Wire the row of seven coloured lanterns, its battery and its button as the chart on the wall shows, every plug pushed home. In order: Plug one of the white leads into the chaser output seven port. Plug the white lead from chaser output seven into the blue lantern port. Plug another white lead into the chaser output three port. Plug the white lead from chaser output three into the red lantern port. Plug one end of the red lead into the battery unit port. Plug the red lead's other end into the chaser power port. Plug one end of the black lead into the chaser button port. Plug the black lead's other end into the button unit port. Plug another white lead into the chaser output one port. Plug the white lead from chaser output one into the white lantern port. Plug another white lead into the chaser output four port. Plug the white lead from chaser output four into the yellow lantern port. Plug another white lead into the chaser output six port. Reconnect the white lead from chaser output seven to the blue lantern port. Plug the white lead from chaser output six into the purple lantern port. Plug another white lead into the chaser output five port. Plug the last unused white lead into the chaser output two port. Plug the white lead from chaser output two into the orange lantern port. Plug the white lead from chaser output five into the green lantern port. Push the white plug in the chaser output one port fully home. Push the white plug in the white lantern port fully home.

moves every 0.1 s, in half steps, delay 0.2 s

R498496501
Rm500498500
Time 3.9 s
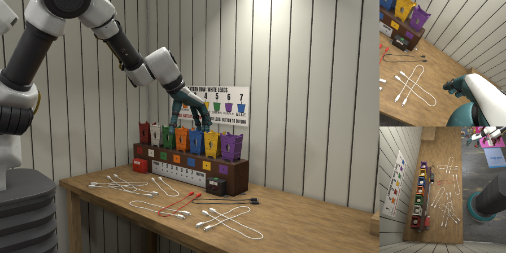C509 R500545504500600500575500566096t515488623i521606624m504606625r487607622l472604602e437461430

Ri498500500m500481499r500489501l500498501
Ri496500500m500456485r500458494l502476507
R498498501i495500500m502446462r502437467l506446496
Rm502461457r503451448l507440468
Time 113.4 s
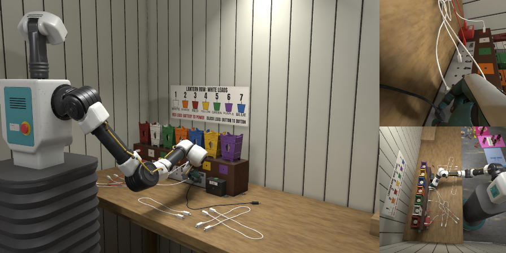C509 R510629641543577548425501567006t515531624i515561626m506544574r490540566l479539560e458595544

Rt500504500i500495500
Rt500502499i500496499
Rt501507497i502492496m500500498r500500498l500500498
Rt501513495i502486494m500500497r500500497
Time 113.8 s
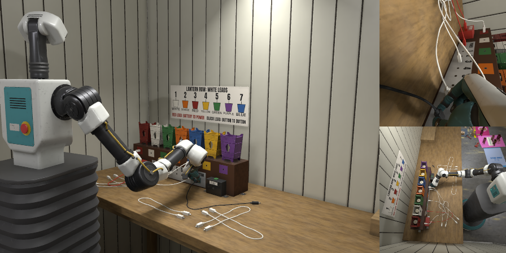C509 R510629641543577547425501567002t515534625i516558626m506544574r490540566l479539560e458595543

R499496502t503521492i504480491m500500497r500500497l500500497
R501496502t503524491i504477490m500500497r500500497
Rm500500497r500500497l501501498
Rm500500497r500500497l501501498
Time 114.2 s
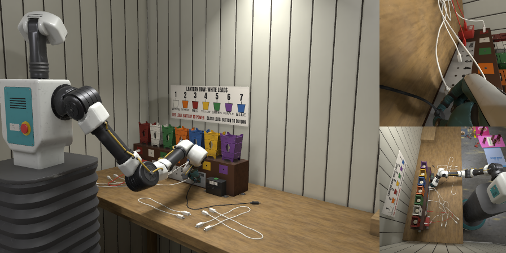C509 R510629642543577547425501567000t515535624i516556625m506544571r490540563l479539557e458594544

Ri503477489m500500497r500500497l501501498
R499496502m500500497l500500498
Rm500500497r500501497l500500498
R503496505
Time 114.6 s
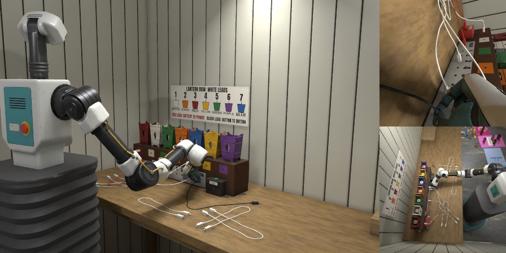C509 R510629642543577547425500567000t515535624i517556625m507544567r490540559l479540554e458594544

R505496510m500500497l500501498
R509496513
R511494514t502523490m500501498r499501499
R514494515
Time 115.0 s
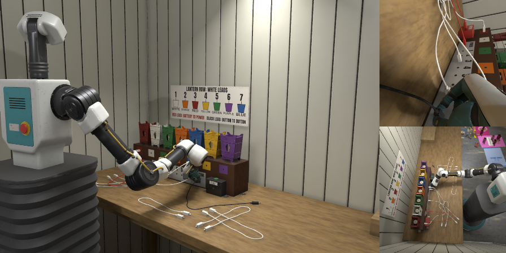C509 R510629642543577547425500567000t516535624i517556625m507544564r490541557l479541552e458594545

R516494517
hold
hold
hold
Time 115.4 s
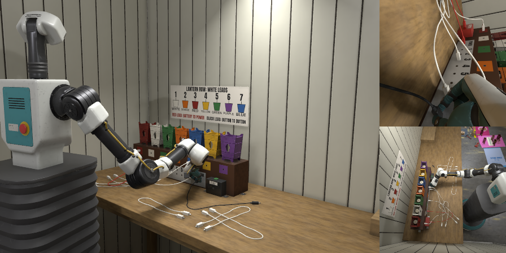C509 R512629644542577547425500566000t517536623i517556625m507545562r490542556l478541551e459593548

R507496506t500522492r500501499l500501500
R508494507
R508492509
R510492509
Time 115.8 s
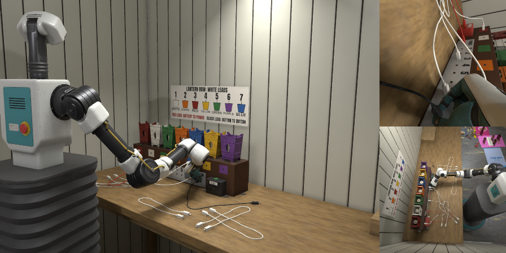C509 R512629644543577548425500566000t517536624i517556625m507545562r490542556l478542551e459593548

hold
hold
R501494502t500511496i502488495
R496496499500500500500t500499500i500499500
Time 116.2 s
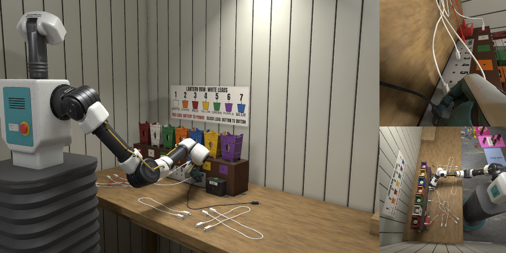C509 R512628644543577548425500566000t517536624i517556625m507545562r490543556l478542551e459593548

R496496499t500498500i500502500
Rt500496500i499504500
Rt500494500i499507500m500500502r500499502l500499502
R496492499t499495500i499507500m500497504r500498506l501497504
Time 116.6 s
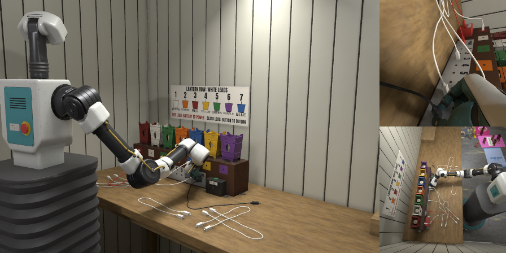C509 R512628644543577548425500566004t517533624i517559626m507545562r490543556l478542551e459593547

R488480490i499504500m500500505r500499504l500498504
R478468477m500498505l501497506
R475458464499504504500t499500500m500500507r500500502l501498504
R482450455497508510500l501499502
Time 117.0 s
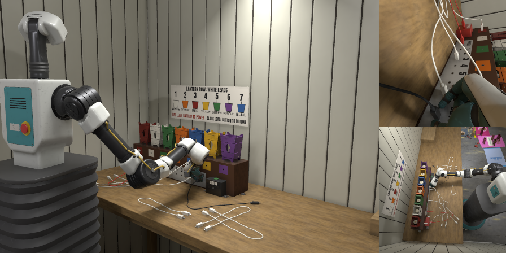C509 R510626643543577548425500566012t516528624i516566626m507544567r490541560l478540555e459594543

R494450450497514518500r500500502l500501501
R505456447495520524500m499501502r500500502
R516462446495524524500r500500502l500501501
R527468450497528518500m500500501r500500502
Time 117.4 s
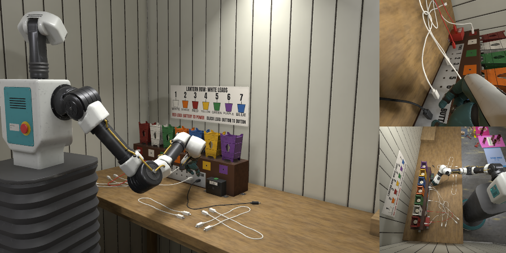C509 R508616632539582543431495573012t515528624i515566626m507543573r490541563l479538559e465590529

R550472450501530511500r500500502
R569476449504530501500
R578480448504530495500r500499501
R580486448503528490500
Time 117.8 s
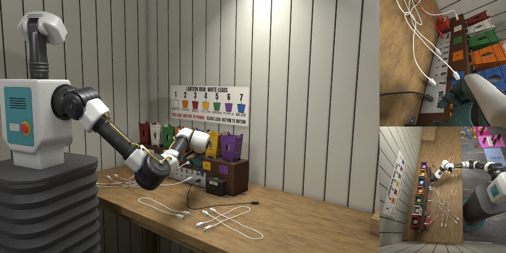C509 R517610620537586534449488586012t515528624i515566626m506543574r490541565l479539559e473579515

R579502450501528490500
R577520452499528489500
R573532450497526489500
R573536449495526488500
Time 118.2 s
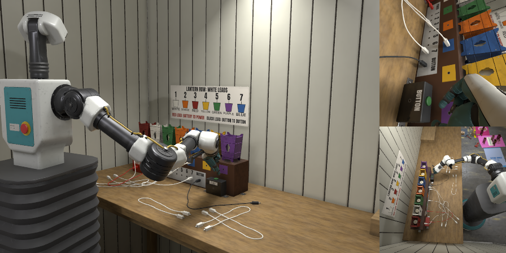C509 R535610609549583526468490594012t515528624i515566626m506543574r490540566l479539559e476571508

R575538451495526488500
R573540457493524488500
R566542465493524490500
R557542475494522492500
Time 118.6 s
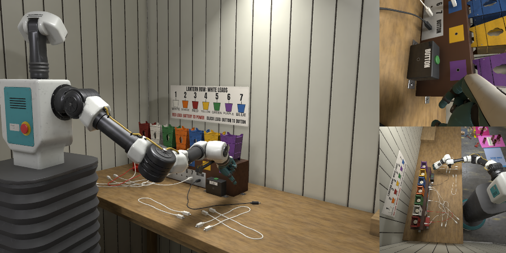C509 R553618597559580512487494599012t515528624i515566626m506543574r490540566l479539559e475575510

R545538482493518494500
R531528488495512496500
R514514494497506497500
hold
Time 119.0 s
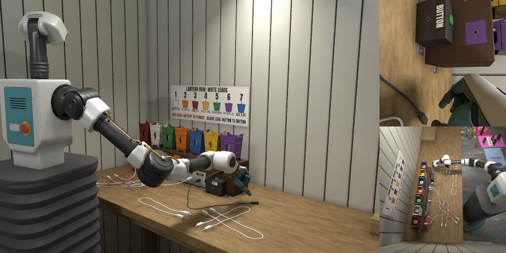C509 R565627591564577500501499600012t515528624i515566626m506543574r490540566l479539559e473581520

hold
R496496501
hold
hold
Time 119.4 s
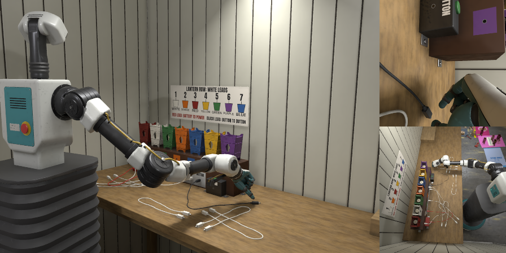C509 R567629590564577498503500600012t515528624i515566626m506543574r490540566l479539559e472581521

R503508505
R507520506500498500500
R507526506
R507522504
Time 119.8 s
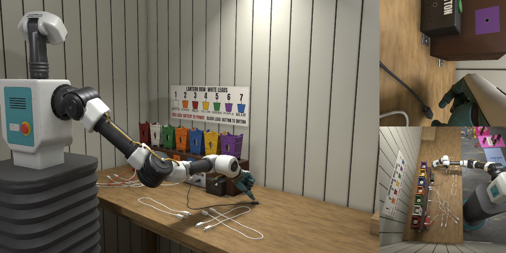C509 R568631591564577499502500600012t515528624i515566626m506543574r490540566l479539559e472582524

R503518503
R500514500
hold
hold
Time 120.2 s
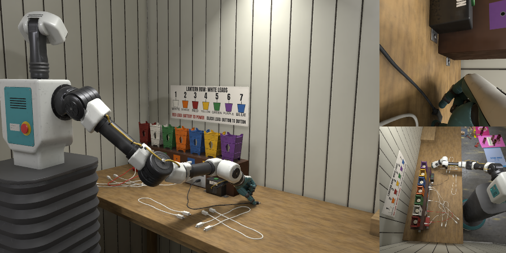C509 R569636592564577499502500600011t515528624i515566625m506543574r490540566l479539559e472583528

R496500499
hold
Rt500504500i500494500
R496500499
Ri501493500
Rt500503500i501492499
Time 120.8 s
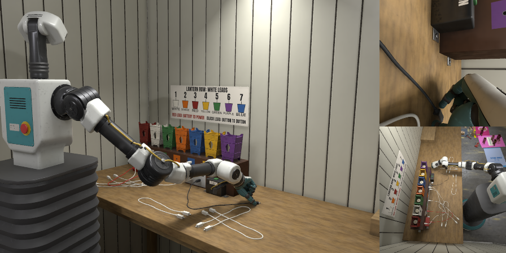C509 R569636592565576499502500600009t515530624i515564626m506543574r490540566l479539559e472583529

Rt500503500i501491499
Rt500503500i501492499
Rt500504500i501492499
Rt500502499i501494498
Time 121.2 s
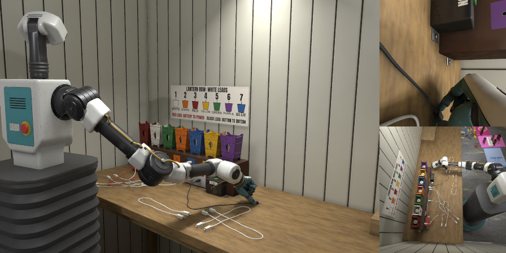C509 R569636592565576499502500600003t515533624i516559626m506543574r490540566l479539559e472583529

Rt501507498i502489496m500500498r500501498l500500498
Rt501512496i503485494m500500497r500500497l501500497
Rt501513496m500500497r500500497
Rt501513496i502485495m500500497r500500497l501501497
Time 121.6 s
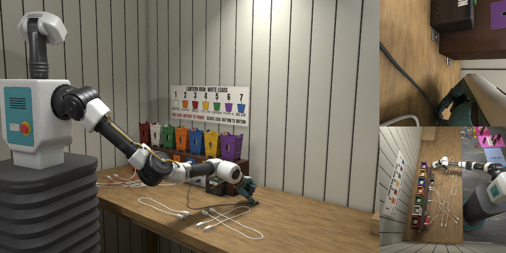C509 R569636592565576499502500600001t515534624i516557626m506543573r490540565l479539558e472583529

Rm500500497r500500497
Rm500500497r500500497l500500498
Ri503485494m500500497r500500497l500500498
hold
